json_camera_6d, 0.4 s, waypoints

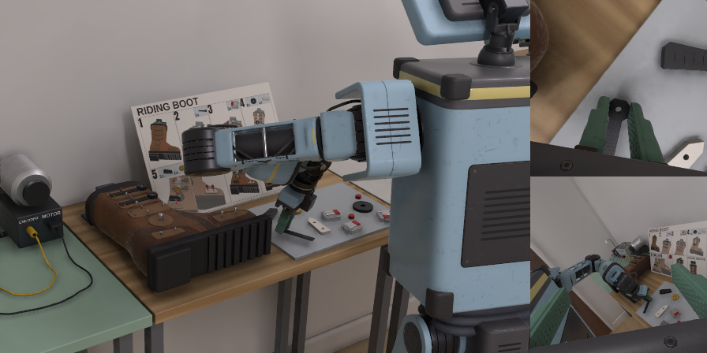R 553 -328 1939, -99 8 -12, -13 -8 99, 110. L 44 119 1980, -31 80 52, 47 -35 81, 21. Base. Camera 978, 5 -91 -42
{"right": {"position": [0.553, -0.328, 1.939], "rotation": [-0.072, -0.993, -0.092, -0.128, -0.082, 0.988], "gripper": 0.110}, "left": {"position": [0.044, 0.119, 1.980], "rotation": [-0.829, -0.494, 0.264, 0.467, -0.349, 0.813], "gripper": 0.021}, "base": [0.000, 0.000, 0.000]}

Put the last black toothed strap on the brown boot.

{"right": {"position": [0.553, -0.328, 1.939], "rotation": [-0.072, -0.993, -0.092, -0.128, -0.082, 0.988], "gripper": 0.110}, "left": {"position": [0.007, 0.055, 1.939], "rotation": [-0.619, -0.594, 0.513, 0.745, -0.239, 0.622], "gripper": 0.011}, "base": [0.000, 0.000, 0.000]}
